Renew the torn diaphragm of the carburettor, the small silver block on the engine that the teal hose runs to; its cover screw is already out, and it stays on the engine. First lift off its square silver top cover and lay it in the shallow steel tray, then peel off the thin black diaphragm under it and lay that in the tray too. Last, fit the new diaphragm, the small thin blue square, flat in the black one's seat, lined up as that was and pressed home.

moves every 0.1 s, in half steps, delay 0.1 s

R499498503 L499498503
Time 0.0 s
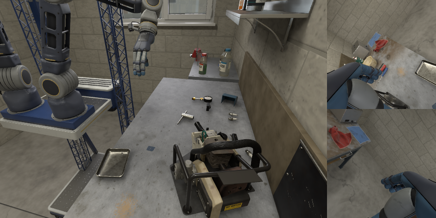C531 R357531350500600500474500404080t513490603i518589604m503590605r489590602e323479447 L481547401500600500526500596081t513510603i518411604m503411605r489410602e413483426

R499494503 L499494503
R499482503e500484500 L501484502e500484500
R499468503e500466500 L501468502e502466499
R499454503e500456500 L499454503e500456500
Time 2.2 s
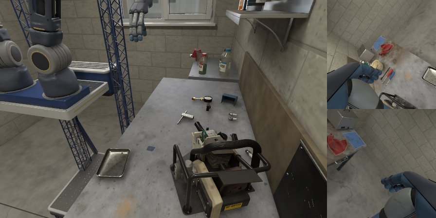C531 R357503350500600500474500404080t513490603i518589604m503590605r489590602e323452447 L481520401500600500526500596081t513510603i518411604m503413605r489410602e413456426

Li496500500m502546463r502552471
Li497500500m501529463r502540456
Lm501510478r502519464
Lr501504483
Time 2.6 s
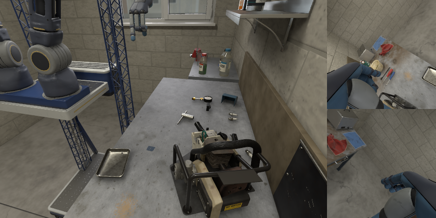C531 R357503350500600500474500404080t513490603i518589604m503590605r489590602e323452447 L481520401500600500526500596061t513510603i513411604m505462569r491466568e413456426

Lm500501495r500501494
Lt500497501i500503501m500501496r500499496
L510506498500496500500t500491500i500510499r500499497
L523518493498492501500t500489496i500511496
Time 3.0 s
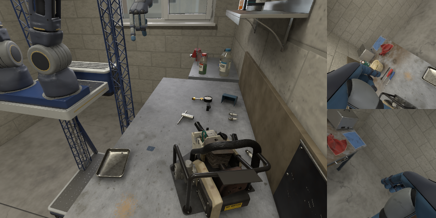C531 R357503350500600500474500404080t513490603i518589604m503590605r489590602e323452447 L482520401500600500526500597058t513509604i513413605m505463563r491466556e413456426

L534528489498484501500t500488492i500513488
L540532487499472503500t500488487i500511488
L541532484497466503500t500489490i500509492
L539532485496464501500t500494498i500503500r500500499
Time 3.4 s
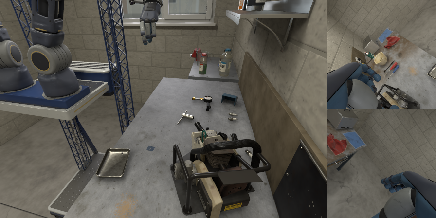C531 R357503350500600500474500404080t513490603i518589604m503590605r489590602e323452447 L489526398498600499511501599033t513492595i513431593m505464562r492466556e418458425

L540532487496464501500t500502499i500500499r500500499
L540532487497464503500t500498498i500501499r500501500
L540532487499462503500r500500501
L538530488499462503500
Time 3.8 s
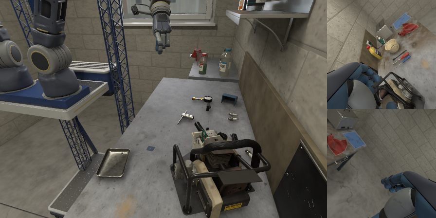C531 R357503350500600500474500404080t513490603i518589604m503590605r489590602e323452447 L498534394497600496484503599028t513489591i513433592m505464562r492467555e422460423

L537530486496464501500
L539532485496464501500
L540532487496464501500
L538532488497464503500
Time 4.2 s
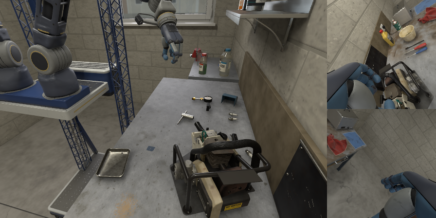C531 R357503350500600500474500404080t513490603i518589604m503590605r489590602e323452447 L507541390496600493457504590025t513487590i513434592m505464562r492466556e426462421

L538532488499464503500
L538532488498464501500
L537532486496464501500
L538534488497464503500
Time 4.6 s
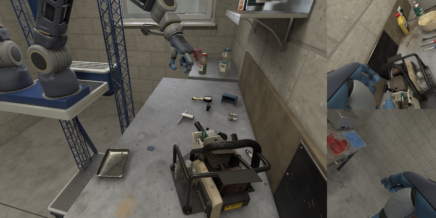C531 R357503350500600500474500404080t513490603i518589604m503590605r489590602e323452447 L515548387496599491435505576025t513487590i513434592m505464562r492466556e430465417

L538536488499464503500
L536536488498462501500
L534536489498462501500
L532538490497464503500
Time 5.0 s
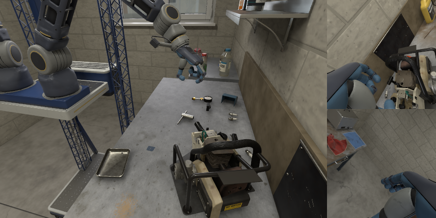C531 R357503350500600500474500404080t513490603i518589604m503590605r489590602e323452448 L523556384497599488416504554025t513487590i513434592m505464562r492466556e435469412

L532540490497464503500
L533538492496464501500
L531540490498464501500
L529542491499464503500
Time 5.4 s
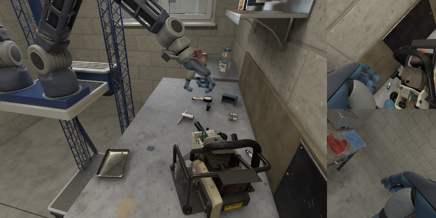C531 R357503350500600500474500404080t513490603i518589604m503590605r489590602e323452448 L531565381498599485405503530025t513487590i513434592m505464562r492466556e440474406

L528544494497464503500
L526544496497464503500
L526546496498464501500
L526550494498466501500
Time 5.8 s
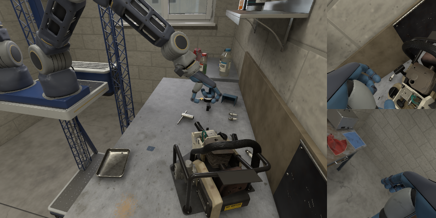C531 R357503350500600500474500404080t513490603i518589604m503590605r489590602e323452448 L537575380500599483400501503025t513487590i513434592m505464562r492466556e444482395

L525556497498476501500
L521560498500488500500
L516552502500496500500
L511538502
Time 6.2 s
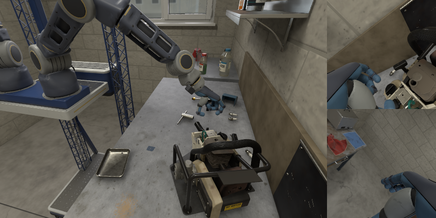C531 R357503350500600500474500404080t513490603i518589604m503590605r489590602e323452448 L542588379502599483401500488025t513487590i513434592m505464562r492466556e448493386

L508520503
L501506502
hold
hold
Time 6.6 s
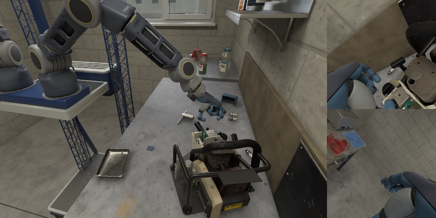C531 R357503350500600500474500404080t513490603i518589604m503590605r489590602e323452448 L543592378502598483401500488025t513487590i513434592m505464562r492466556e452497387

hold
hold
hold
L500496504
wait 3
L501510504
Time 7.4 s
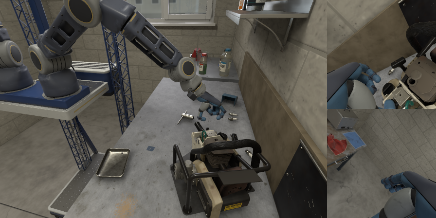C531 R357503350500600500474500404080t513490603i518589604m503590605r489590602e323452447 L543591379502598483401500489025t513487590i513434592m505464562r492466556e452497387

L501526504
L503540503
L505544502
L505542502500502500500
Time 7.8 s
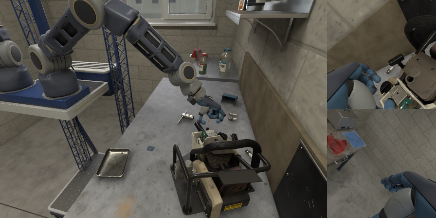C531 R357503350500600500474500404080t513490603i518589604m503590605r489590602e323452447 L544597379502598483401500489025t513487590i513434592m505464562r492466556e454499389

L503536501
L501528502
L501518502
L499508503
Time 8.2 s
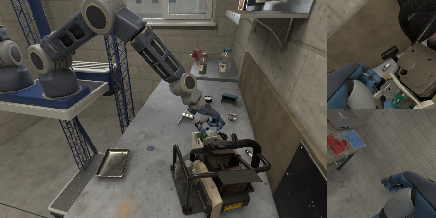C531 R357503350500600500474500404080t513490603i518589604m503590605r489590602e323452447 L545605379502599483401500489025t513487590i513434592m505464562r492466556e459503394

L499502503
hold
Lt501495500i501506500
Lt502489500i502512500
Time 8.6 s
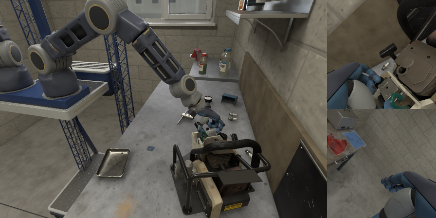C531 R357503350500600500474500404080t513490603i518589604m503590605r489590602e323452447 L545606379502599483401500489025t513487590i513434592m505464562r492466556e460504395

Li501511500
Lt501493500i500505500
Lt499503499i500503498r500500499
Lt500499498i501506497m500500498r500500498
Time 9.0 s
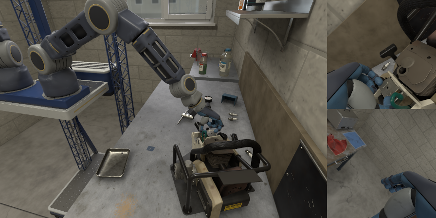C531 R357503350500600500474500404080t513490603i518589604m503590605r489590602e323452447 L545606379502599483401500489016t514481592i514442593m505464562r492466556e460504395

Lt500496498i501509497m500500497r500500497
hold
Lt500494498i501509497m500500497r500500498
Lr500500498
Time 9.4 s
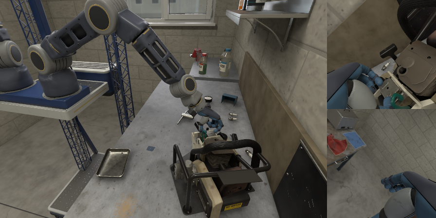C531 R357503350500600500474500404080t513490603i518589604m503590605r489590602e323452447 L545606379502599483401500489016t514482591i514443592m505464559r492466553e460504395

Lm500500497r500500498
Lr500500498
hold
Lm500500498r500500498
L499496503
L499492503
L499488503t501494497i502510496m500499498r500499498
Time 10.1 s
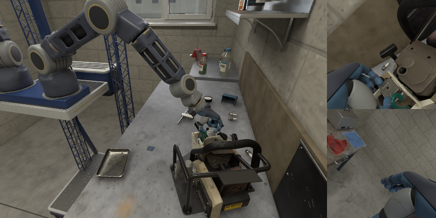C531 R357503350500600500474500404080t513490603i518589604m503590605r489590602e323452447 L545606379502599483401500489016t514482591i514443592m505464555r492466549e460504395

L499484503
L499472503
L498460501
L488452502r500499499
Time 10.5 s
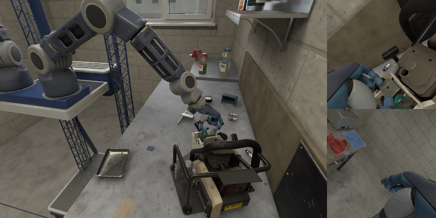C531 R357503350500600500474500404080t513490603i518589604m503590605r489590602e323452447 L544603379502599483401500489017t515482591i515443592m505463553r492465547e458502393

L477454502
L461464500500496500500
L444478500500490500500
L426490498500482500500
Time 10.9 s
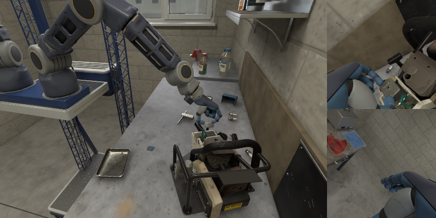C531 R357503350500600500474500404080t513490603i518589604m503590605r489590602e323452447 L540594379502599483401500488017t515482591i515443592m505463553r492464547e452495391

L414498499500472500500e459456494
L405502498500466500500e453462484
L400502497501464502500e448466475
L398506496501464502500
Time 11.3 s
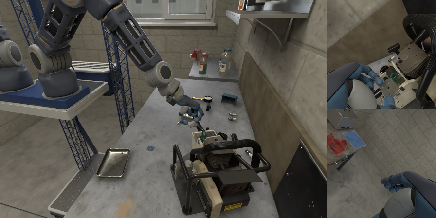C531 R357503350500600500474500404080t513490603i518589604m503590605r489590602e323452447 L520593377506598484406500467016t515482591i515443592m505463553r492464547e441483389

L397508499500464500500
L399514498500464500500
L400518497500464500500
L400522495501464502500
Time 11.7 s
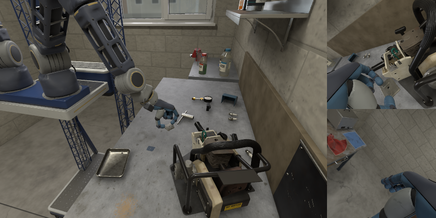C531 R357503350500600500474500404080t513490603i518589604m503590605r489590602e323452447 L501595376510598485416500445016t515482591i515443592m505463553r492464547e433480384

L402526497501464502500
L404530496500464500500
L405532498500462500500
L406536495501462502500
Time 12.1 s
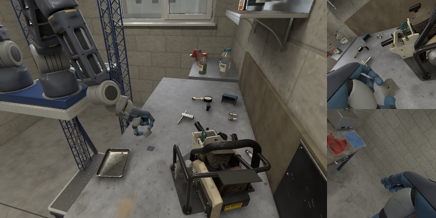C531 R357503350500600500474500404080t513490603i518589604m503590605r489590602e323452447 L477601375514598489437500423016t515482591i515443592m505463553r492464547e425481375

L409538496501464502500
L409540496500466500500
L413538497500468500500
L424534497501478502500
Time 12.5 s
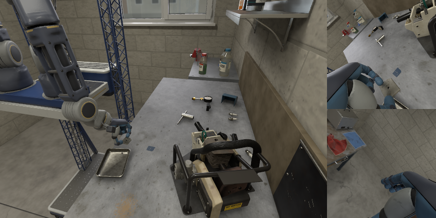C531 R357503350500600500474500404080t513490603i518589604m503590605r489590602e323452447 L458610373516598493459500409016t515482591i515443592m505463553r492464547e421487367

L435530499499488503500
L451522500
L465514498
L481506501500500500500
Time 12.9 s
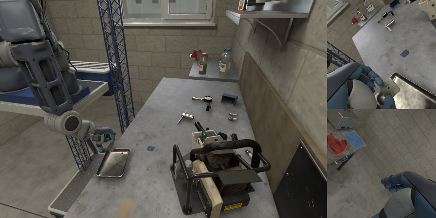C531 R357503350500600500474500404080t513490603i518589604m503590605r489590602e323452448 L445616373516599494467500406016t515482591i515443592m505463553r492464547e417491362

hold
hold
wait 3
L500500500
hold
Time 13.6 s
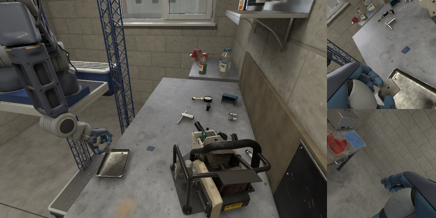C531 R357503350500600500474500404080t513490603i518589604m503590605r489590602e323452448 L443617372516599494467500406016t515482591i515443592m505463553r492464547e417491361

hold
hold
L508512503
L514530503
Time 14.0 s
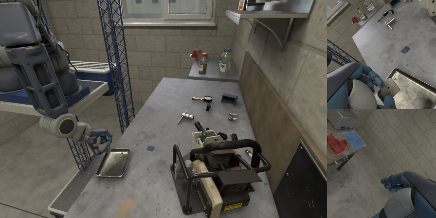C531 R357503350500600500474500404080t513490603i518589604m503590605r489590602e323452448 L444617372516599494467500406016t515482591i515443592m505463553r492464547e417491361

L519546504500502500500
L521554505
L523556504
L521556505
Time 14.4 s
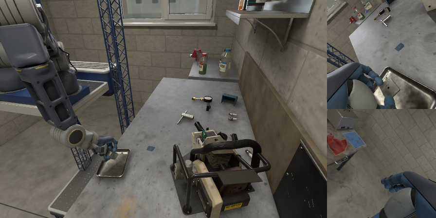C531 R357503350500600500474500404080t513490603i518589604m503590605r489590602e323452448 L448628373516599494466500406016t515482591i515443592m505463553r492464547e420500357

L514552503499502498500
L510544503
L503534503
L501524502t499495498i501508497
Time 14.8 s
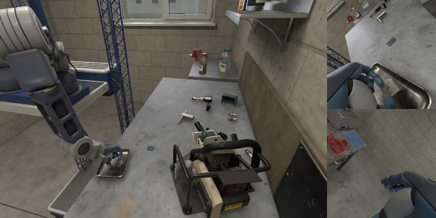C531 R357503350500600500474500404080t513490603i518589604m503590605r489590602e323452448 L451638373517598494466500406016t515482591i515443592m505463553r492464547e422512352

Lt499498499i500503499
L499502503t500501500i500499500
Lt500504500i500497500
Lt500506500i500494500
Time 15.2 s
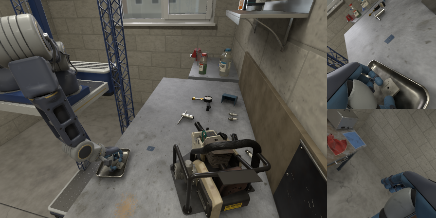C531 R357503350500600500474500404080t513490603i518589604m503590605r489590602e323452448 L451641373517598494466500406017t515482591i514442592m505463553r492464547e422515351

L501498502t499504500i499493500m500501504r500501504
Li499495499m500500505r500502505
Lt499500499i499498499m500500505r500502506
Lm500500505r500501505
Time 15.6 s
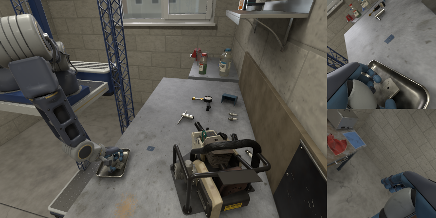C531 R357503350500600500474500404080t513490603i518589604m503590605r489590602e323452448 L451641373517598494466500406025t514487591i513435592m505463558r492466551e422515351

Lm500500504
Lm500500503r500500502
hold
Lr500500501
L501496502t499502500i500498500
L501484502
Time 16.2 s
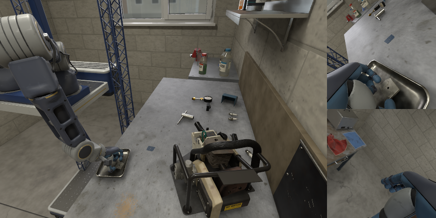C531 R357503350500600500474500404080t513490603i518589604m503590605r489590602e323452448 L451641373517598494466500406025t514486590i513435591m505463562r492466555e422515351

L499468503
L499450503
L501436502
L505428502501506502500
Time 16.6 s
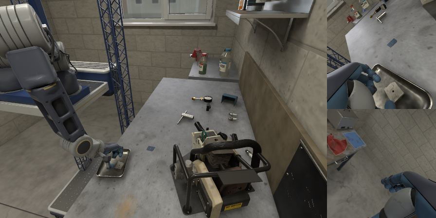C531 R357503350500600500474500404080t513490603i518589604m503590605r489590602e323452448 L451635373517598494466500406028t513488590i513433591m505463562r492466555e421509353

L511426502501512502500t500496500i500504500
L523428504503518501500
L532432505504522500500t501496500
L545440504504526500500t500499500
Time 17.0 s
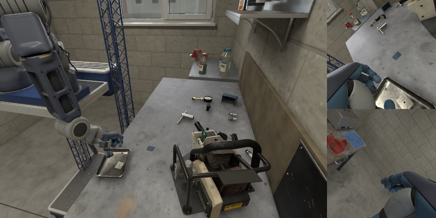C531 R357503350500600500474500404080t513490603i518589604m503590605r489590602e323452448 L454619373515599493458500409024t513486590i513436591m505463562r492466555e421494361

L553446505503526503500t500497500i500504499m500500498r500500498
L567450507503528503500t500502500i500501500m500500501r500499500
L579450506504530500500t500499499i500503499m500501500r500500499
L588450507504534500500t501500500i500499500m500500501r500500501
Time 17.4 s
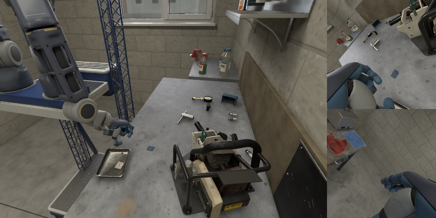C531 R357503350500600500474500404080t513490603i518589604m503590605r489590602e323452448 L465607374512599494441502419020t513484590i514439591m505463561r492466554e422485370

L593450507505534502500
L595456509505534502500
L600460509505536502500
L604468508505536502500
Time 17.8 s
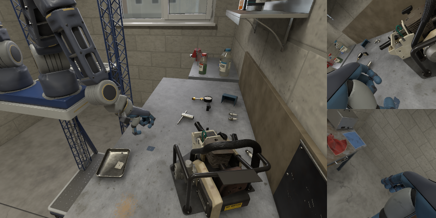C531 R357503350500600500474500404080t513490603i518589604m503590605r489590602e323452447 L485598375509599495423504437020t514483590i514438591m505463562r492466555e427479379

L606476509505536502500
L604484509505536502500
L604490508503536501500
L605496507503536501500
